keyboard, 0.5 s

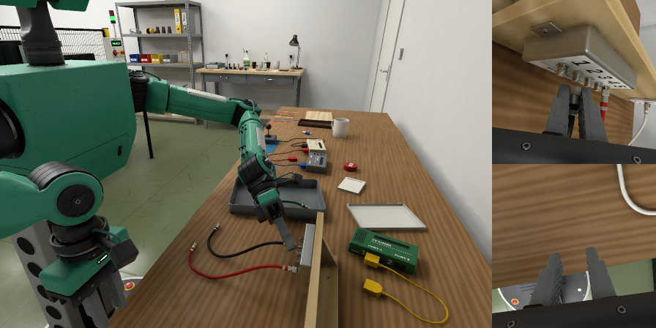R -212 385 298, 9 100 -3, -33 0 -94, 26. L 101 429 500, 37 53 -76, -19 -76 -63, 11. Base. Camera 511, 0 41 91, 100 0 0

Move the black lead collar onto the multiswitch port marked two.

L> d2 f1 s1 x3
